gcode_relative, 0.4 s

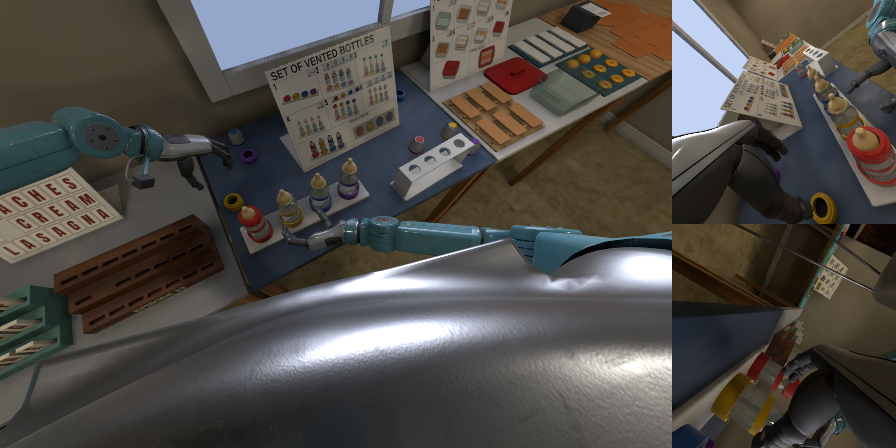R 375 7 91, 85 45 -27, -47 88 0, 84, tips 15 -3 124, 21 97 126, 4 96 126. L 505 189 188, 0 0 -100, -56 83 0, 69, tips 16 -5 125, 21 -88 126, 4 -89 125. Base. Camera 95 -15 646, 41 -10 -91, -25 -97 0

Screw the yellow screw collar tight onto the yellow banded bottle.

T1 G91 G1 X0.0 Y0.0 Z0.0 A0.0 B0.0 C0.0 S84.9
T2 G91 G1 X11.8 Y6.0 Z-11.8 A0.2 B-0.1 C16.8 S69.0
